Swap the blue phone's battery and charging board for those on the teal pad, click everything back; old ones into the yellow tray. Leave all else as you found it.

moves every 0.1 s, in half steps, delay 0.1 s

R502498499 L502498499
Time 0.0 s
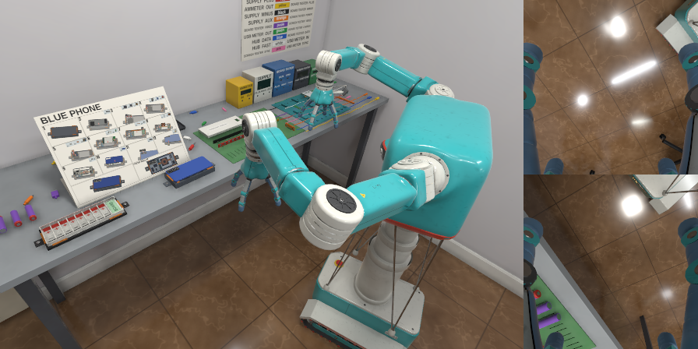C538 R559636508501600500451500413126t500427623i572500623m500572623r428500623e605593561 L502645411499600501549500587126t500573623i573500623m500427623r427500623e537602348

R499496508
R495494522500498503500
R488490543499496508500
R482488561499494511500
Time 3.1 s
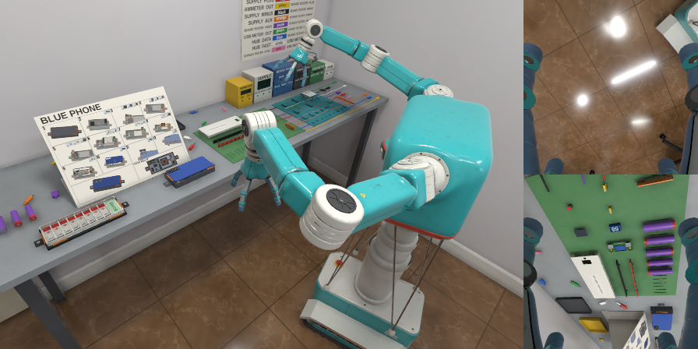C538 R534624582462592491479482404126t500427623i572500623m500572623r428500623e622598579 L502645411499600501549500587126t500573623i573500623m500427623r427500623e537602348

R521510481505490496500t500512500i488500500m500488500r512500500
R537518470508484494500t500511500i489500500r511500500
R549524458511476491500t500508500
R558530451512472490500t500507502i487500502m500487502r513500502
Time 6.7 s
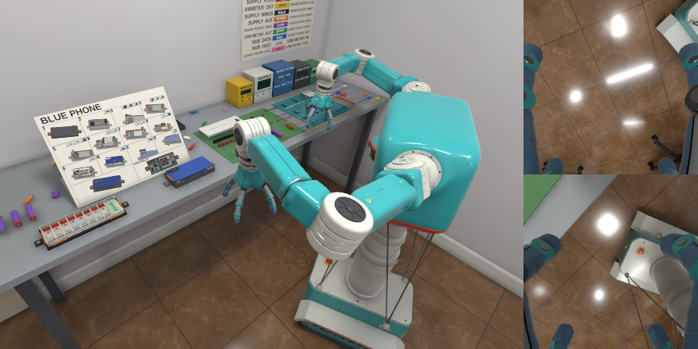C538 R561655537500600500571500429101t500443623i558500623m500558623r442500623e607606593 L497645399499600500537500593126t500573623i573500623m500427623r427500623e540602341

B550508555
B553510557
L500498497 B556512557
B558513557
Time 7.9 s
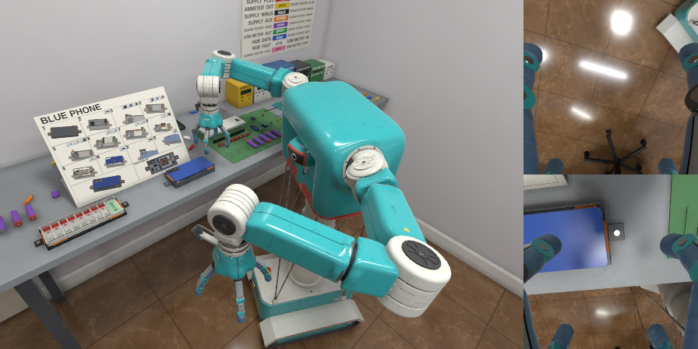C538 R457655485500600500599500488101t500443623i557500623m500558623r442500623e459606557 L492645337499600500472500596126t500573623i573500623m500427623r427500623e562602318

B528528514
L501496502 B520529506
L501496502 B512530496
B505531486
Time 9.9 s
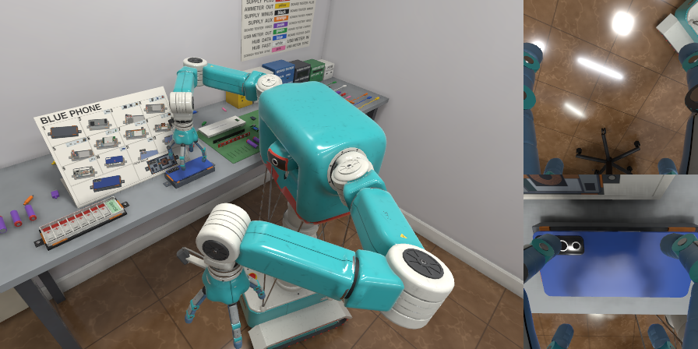C538 R440665476500600500600500496101t500443623i558500623m500558623r442500623e438612548 L489645326499600500464500593126t500573623i573500623m500427623r427500623e561602314

R503496503 L500498503
L497498503
R501498502
R501498502
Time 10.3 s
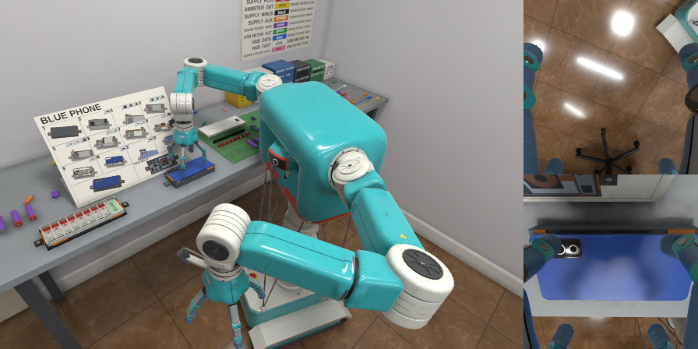C538 R440666476500600500600500496101t500443623i558500623m500558623r442500623e438612548 L489645327499600500464500593126t500573623i573500623m500427623r427500623e560602314

R501504502
R500514500
R500524500
R501528502
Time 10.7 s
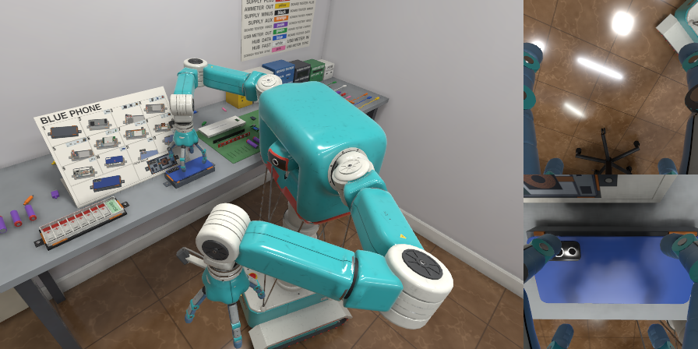C538 R440667476500600500600500496101t500443623i558500623m500558623r442500623e438613548 L489645327499600500464500593126t500573623i573500623m500427623r427500623e560602314

R501524502501502502500
R501518502
R500510500
R502506499
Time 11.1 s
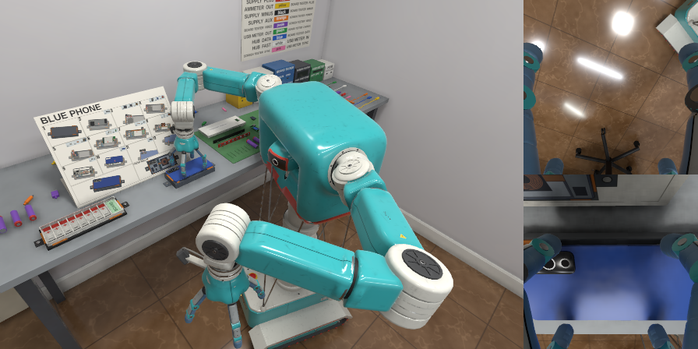C538 R440673476500600500600500495101t500443623i558500623m500558623r442500623e438616548 L489645327499600500464500593126t500573623i573500623m500427623r427500623e560602314

R503506500
R501506502
hold
hold
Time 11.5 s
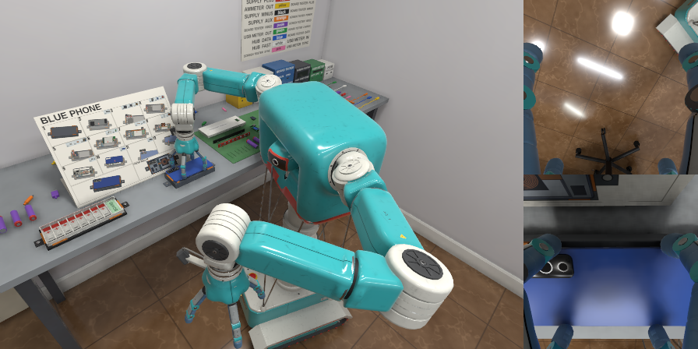C538 R440675476500600500600500495102t500443623i558500623m500558623r442500623e438617548 L489645327499600500464500593126t500573623i573500623m500427623r427500623e560602314

Rt500505500i496500500m500495500r504500500
Rt500511500i489500500m500488500r511500500
Ri485500501m500484501r515500501
Rt500520499i470500498m500470498r530500498
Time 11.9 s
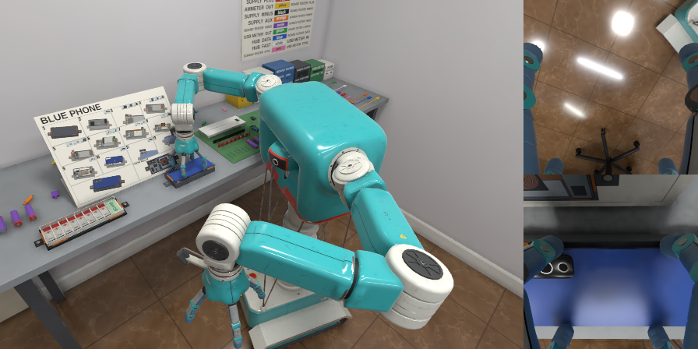C538 R440675476500600500600500495100t500444623i557500623m500557623r443500623e438617548 L489645327499600500464500593126t500573623i573500623m500427623r427500623e560602314

Rt500527496i459500493m500458493r543500493
R501502502
R501498502
R501496502
R501492502
R501488502
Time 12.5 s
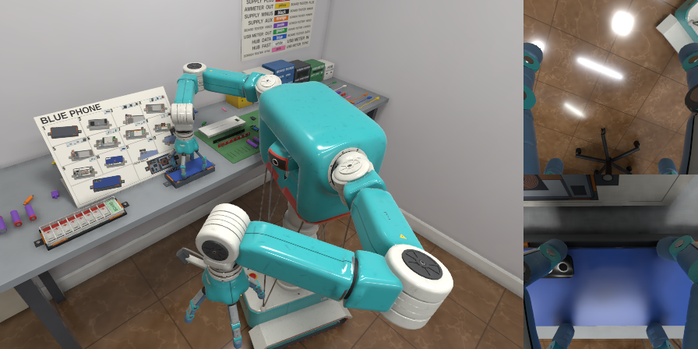C538 R440674476500600500600500495094t500448623i554500623m500555623r444500623e438617548 L489645327499600500464500593126t500573623i573500623m500427623r427500623e560602314

R501484502
R501482502
R501484502
R500484500
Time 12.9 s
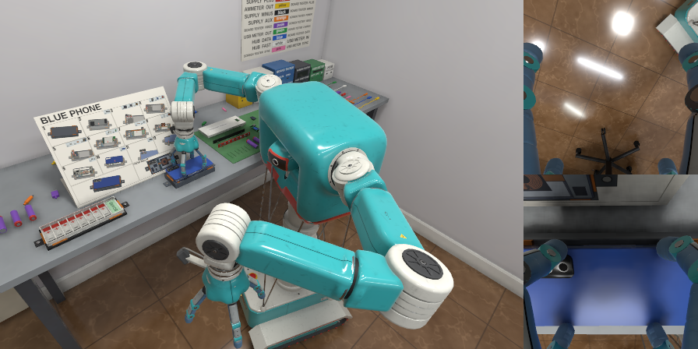C538 R440672476500600500600500495094t500448623i554500623m500555623r444500623e438615548 L489645327499600500464500593126t500573623i573500623m500427623r427500623e560602314

R502482499
R503480500
R501478502
hold
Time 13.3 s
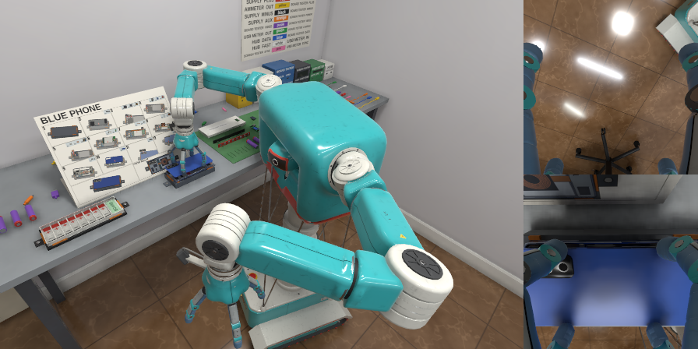C538 R440669476500600500600500495094t500448623i554500623m500555623r444500623e438614548 L489645327499600500464500593126t500573623i573500623m500427623r427500623e560602314

R500492500
hold
hold
R500498497500504500500t500524497i463500494m500462494r539500494
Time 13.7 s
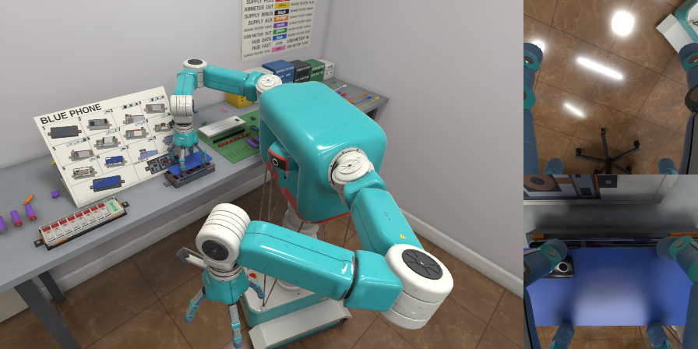C538 R440667476500600500600500495094t500448623i554500623m500555623r444500623e438613548 L489645327499600500464500593126t500573623i573500623m500427623r427500623e560602314

R495498494500510500500t500520498i468500496m500467496r534500496
R489498486500520500500t500518499i472500498m500471498r530500498
R485498481500526500500t500516499i475500498m500474498r527500498
R482498478500530500500t500514500i477500499m500476499r525500499
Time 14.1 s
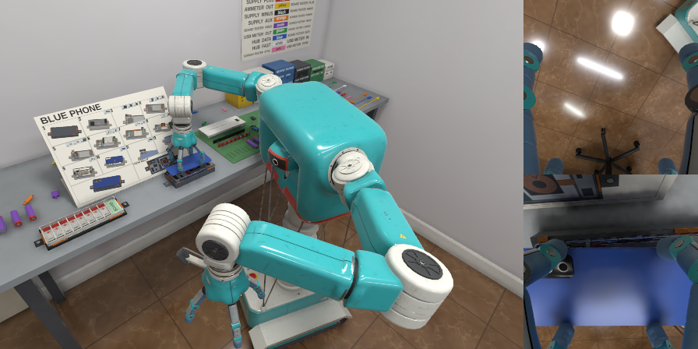C538 R438668475500600500599500487094t500448623i554500623m500555623r444500623e437613547 L489645327499600500464500593126t500573623i573500623m500427623r427500623e560602314

R481498477500534500500t500513499i478500499m500477499r524500499
R482500474498536501500i479500499m500478499r523500499
R480498475498536501500t500512499i480500499m500479499r522500499e494498479
R480498475500536500500t500512500i481500500r521500500e494496479
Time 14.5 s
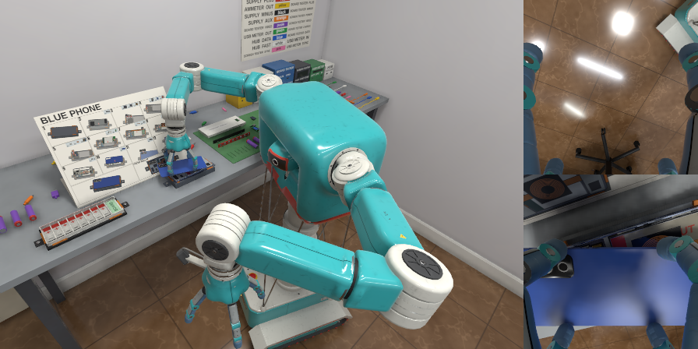C538 R435668470500600501594500466094t500448623i554500623m500555623r444500623e436614541 L489645327499600500464500593126t500573623i573500623m500427623r427500623e560602314

R480498475500536500500t500511500m500480500
R480498475500536500500
R480498475498536501500i482500500r520500500
R480498475498534501500m500481500
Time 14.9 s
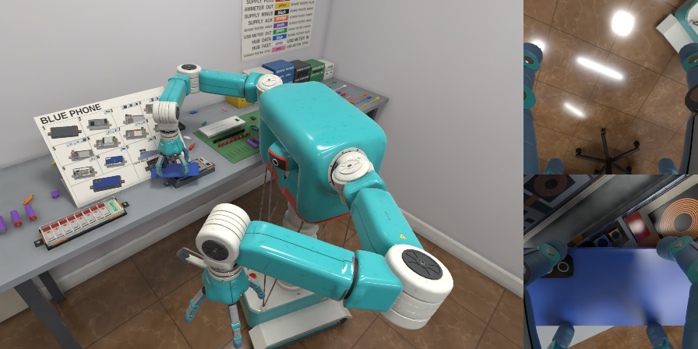C538 R429668464500600501580500439094t500448623i554500624m500555623r444500623e434614536 L489645327499600500464500593126t500573623i573500623m500427623r427500623e560602314

R480498475500534500500
R481498477500536500500
R481498477498536501500
R480498475498536501500
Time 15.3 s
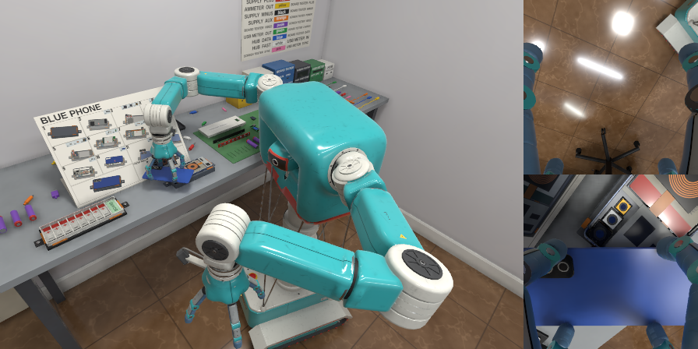C538 R425668458500600500561500421094t500448623i554500624m500555624r444500623e433615530 L489645327499600500464500593126t500573623i573500623m500427623r427500623e560602314

R480498475500536500500
R480498475500536500500
R480498475498534501500
R480498475498534501500
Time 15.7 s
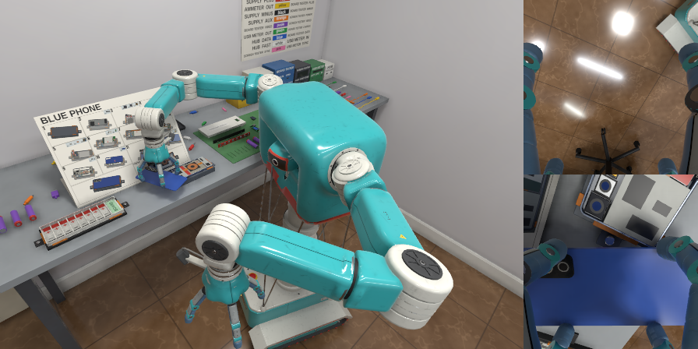C538 R420668453500600500537500407094t500448623i554500624m500555624r444500623e433616524 L489645327499600500464500593126t500573623i573500623m500427623r427500623e560602314

R481500477500536500500
R481506477500536500500e501500469
R481514477500534500500e502504470
R484528480498528501500e501514476
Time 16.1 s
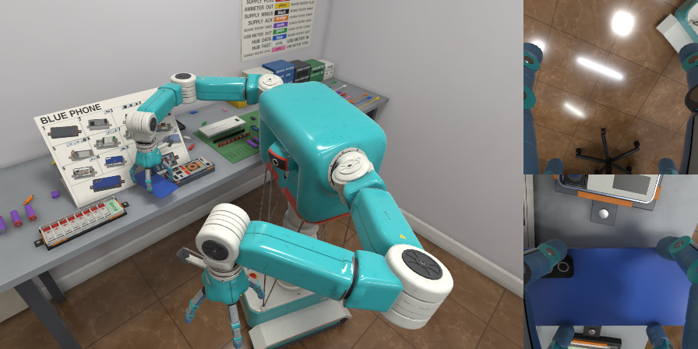C538 R416669448500600500515500401094t500448623i554500624m500555624r444500623e433616517 L489645327499600500464500593126t500573623i573500623m500427623r427500623e560602314

R490542485498520501500
R495540494500512500500
R499530498
R503520500
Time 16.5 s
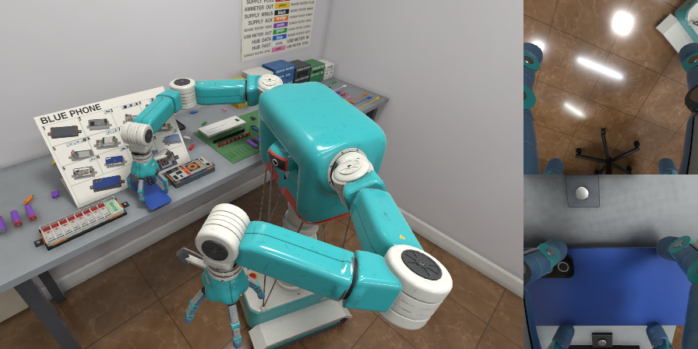C538 R412677444500600500495500400094t500448623i554500624m500555624r444500623e433620513 L489645327499600500464500593126t500573623i573500623m500427623r427500623e560603314

R502510499
R500504500
R501504502
R501502502
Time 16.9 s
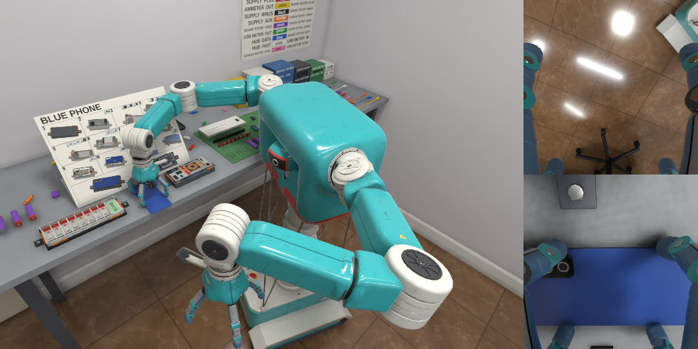C538 R413681444500600500495500400094t500448623i554500624m500555624r444500623e434622513 L489645327499600500464500593126t500573623i573500623m500427623r427500623e560603314

R501502502
hold
hold
R500498500
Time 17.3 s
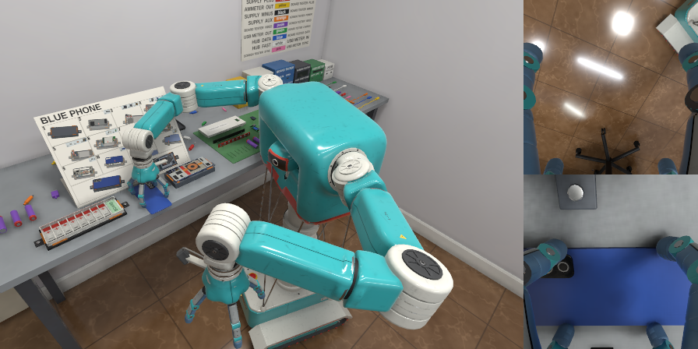C538 R413681444500600500495500400094t500448623i554500624m500555624r444500623e434622513 L489645327499600500464500593126t500573623i573500623m500427623r427500623e560603314

hold
hold
hold
R501498502t500510500i483500500m500482500r519500500
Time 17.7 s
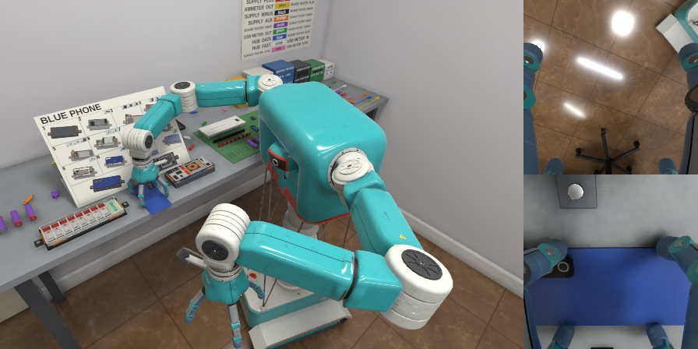C538 R412681444500600500495500400094t500448623i554500624m500555624r444500623e434622512 L489645327499600500464500593126t500573623i573500623m500427623r427500623e560603314

Rt500504500i491500500m500490500r511500500
Rt500497500i501500500m500499500r502500500
Rt500493500i505500500m500504500r497500500
Rt500492500i506500500m500505500r496500500
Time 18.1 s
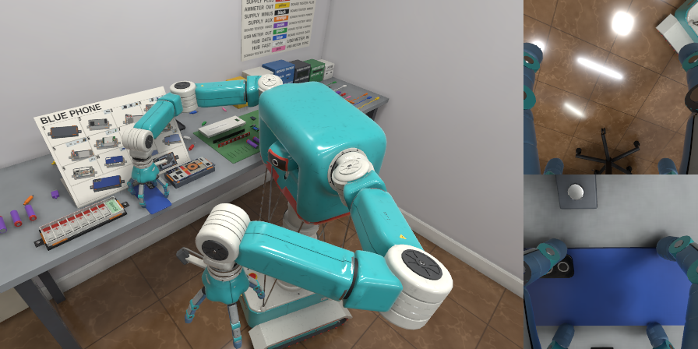C538 R412681444500600500495500400095t500447623i555500624m500555623r444500623e434622513 L489645327499600500464500593126t500573623i573500623m500427623r427500623e560603314

Rt500493499i506500499m500505499
Rt500497499m500504499
Rt500500499r499500500
R503494500t500501500i499500500m500501500
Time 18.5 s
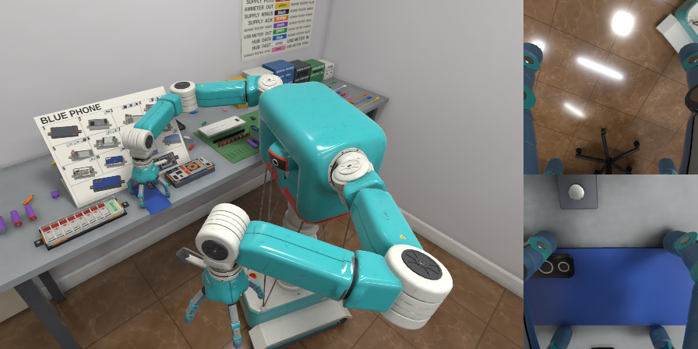C538 R412681444500600500495500400108t500439623i561500623m500560623r440500623e434622513 L489645327499600500464500593126t500573623i573500623m500427623r427500623e560603314

R503490500m500499500
R501482502
R501470502
R505460503500494500500t500504500i495500500m500495500r504500499
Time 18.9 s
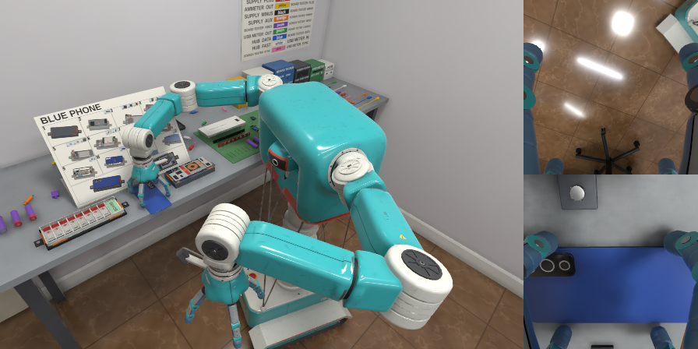C538 R413680444500600500495500400107t500440623i560500623m500561623r440500623e433621513 L489645327499600500464500593126t500573623i573500623m500427623r427500623e560603314

R512452511500484500500
R517454517500476500500t500501500i498500500m500497500r501500500
R519468523500470500500t500505501i492500501m500491501r506500501
R523482525500464500500t500500501i499500500m500499500r502500500
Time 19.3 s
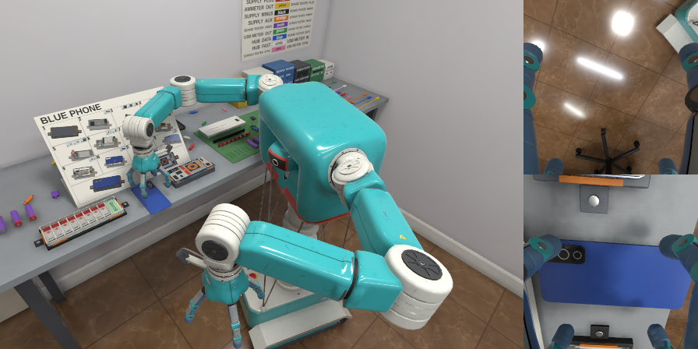C538 R414671446500600500505500400100t500443623i556500623m500556623r443500623e433617516 L489645327499600500464500593126t500573623i573500623m500427623r427500623e560603314

R523492525500464500500t500503501i492500501m500492501r509500501
R523496525500464500500t500499500i502500500m500503500r499500500
R523498525502464499500
R523498525502464499500
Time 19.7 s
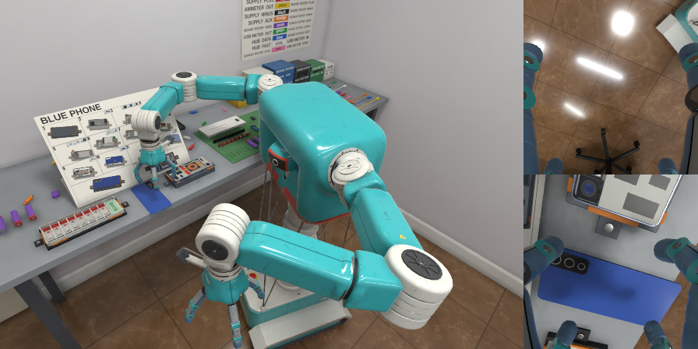C538 R419669452499600500531500405093t500445624i552500624m500551623r448500624e433616522 L489645327499600500464500593126t500573623i573500623m500427623r427500623e560603314

R521496527500466500500
R521496527500464500500
R521496527500464500500e503492526
R523498525500464500500
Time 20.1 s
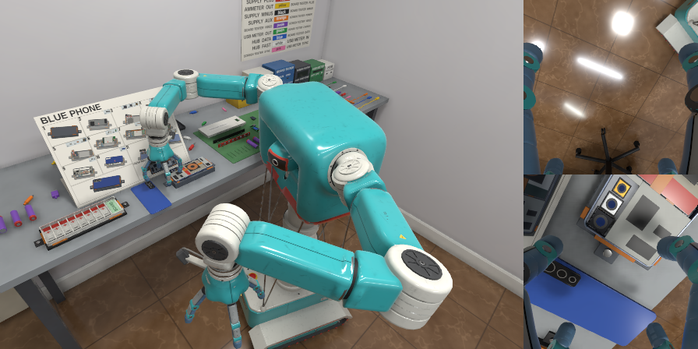C538 R423669456500600500553500415098t500444624i555500624m500555623r445500623e433616528 L489645327499600500464500593126t500573623i573500623m500427623r427500623e560603314

R523496525500466500500
R523498525500466500500
R523496525500464500500
R521496527502464499500
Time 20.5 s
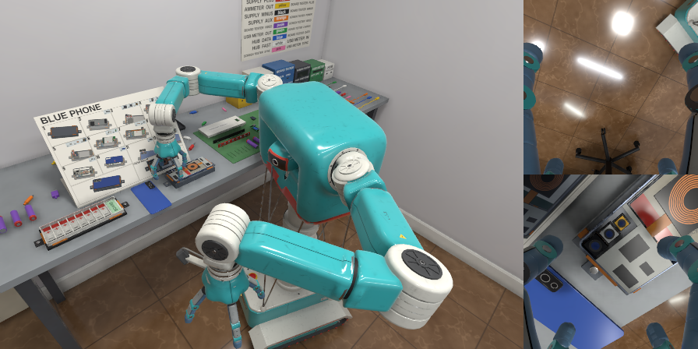C538 R427669462500600500573500432098t500444624i555500624m500555623r445500623e434615534 L489645327499600500464500593126t500573623i573500623m500427623r427500623e560602314

R521496527502464499500
R523496525500464500500
R523496525500466500500
R523498525500466500500
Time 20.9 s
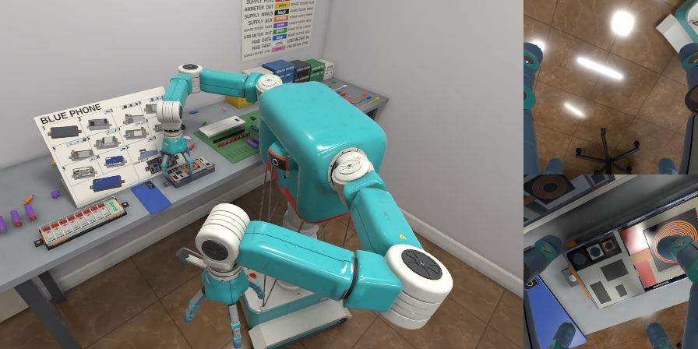C538 R433669468500600500591500458098t500444624i555500624m500555623r445500623e435615540 L489645327499600500464500593126t500573623i573500623m500427623r427500623e560602314

R520498525500464500500
R519496523500466500500
R519496521500472500500
R517498517500478500500
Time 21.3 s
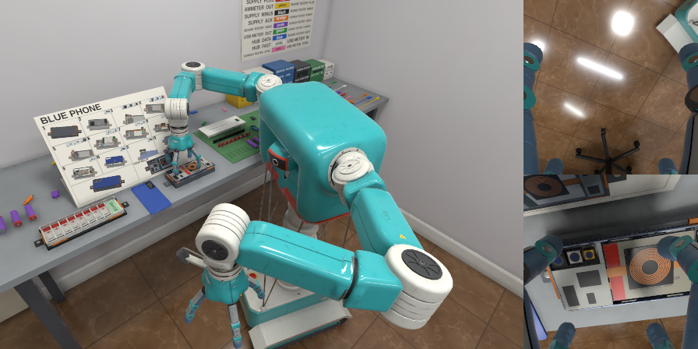C538 R436669473500600500598500480098t500444624i555500624m500555623r445500623e437614545 L489645327499600500464500593126t500573623i573500623m500427623r427500623e560602314

R510498512500484500500
R506496508500490500500
hold
hold
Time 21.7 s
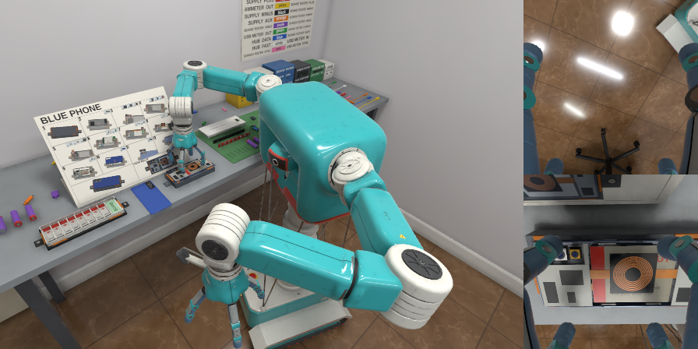C538 R439669476500600500600500495098t500444624i555500624m500555623r445500623e438614548 L489645327499600500464500593126t500573623i573500623m500427623r427500623e560602314

hold
R503504500
R503510500500498500500
R502516499
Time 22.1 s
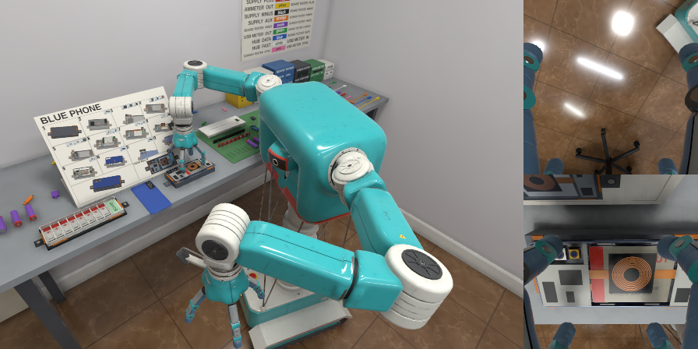C538 R439669476500600500600500495098t500444624i555500624m500555623r445500623e438614548 L489645327499600500464500593126t500573623i573500623m500427623r427500623e560602314

R503518497
R503516497
R503510500501500502500
R501508502
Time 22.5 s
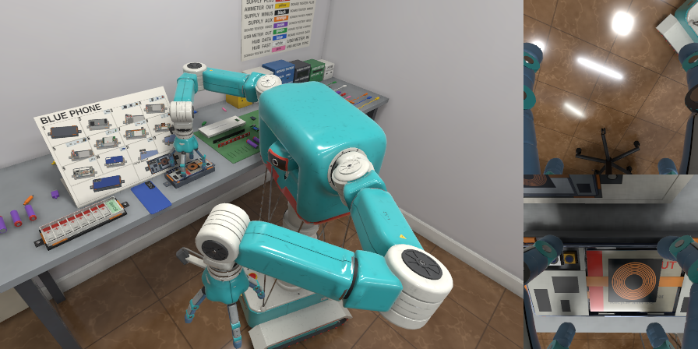C538 R440673476500600500600500496098t500444624i555500624m500555623r445500623e438617548 L489645327499600500464500593126t500573623i573500623m500427623r427500623e560602314

R501506502
R500506500
R500506500
R501506502t500501500
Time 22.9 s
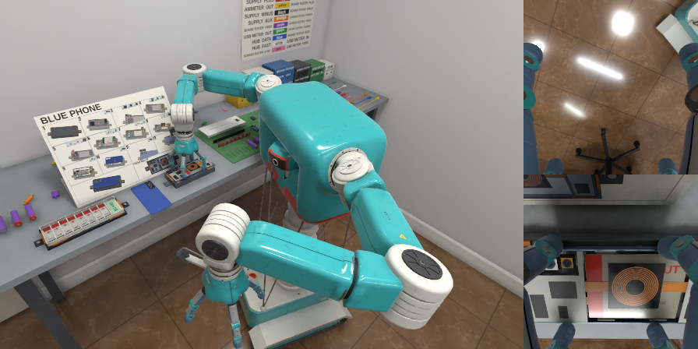C538 R440675476500600500600500496098t500444623i555500623m500556623r445500623e438617547 L489645327499600500464500593126t500573623i573500623m500427623r427500623e560602314

hold
Rt500506500i496500500m500495500r504500500
Rt500512500i488500500m500499500r512500500
Rt500509500i493500500r506500500
Rt500510500i484500500m500483500r515500500
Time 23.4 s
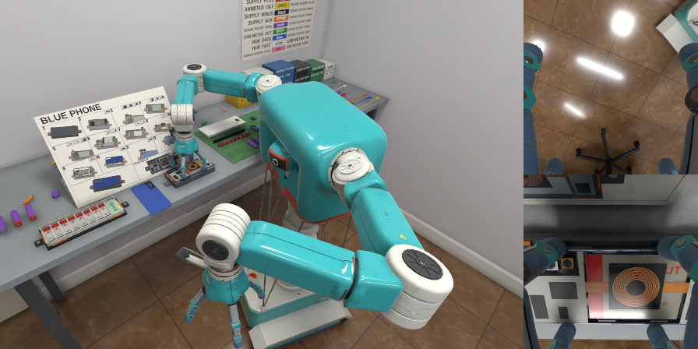C538 R440675476500600500600500496096t500446623i555500623m500556623r446500623e438617547 L489645327499600500464500593126t500573623i573500623m500427623r427500623e560602314

Rt500520498i470500497m500467497r530500497
Rt500528495i459500491m500457491r541500491
hold
R503502500
R503500500
R503498500
R503494500
R503490500
R503486500
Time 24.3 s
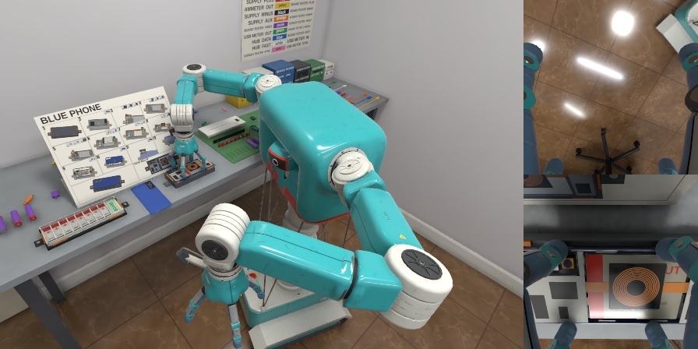C538 R440675476500600500600500496091t500448623i553500623m500553623r447500623e438617547 L489645327499600500464500593126t500573623i573500623m500427623r427500623e560603314

R503482500
R501484502
R501484502e500486500
R501482502
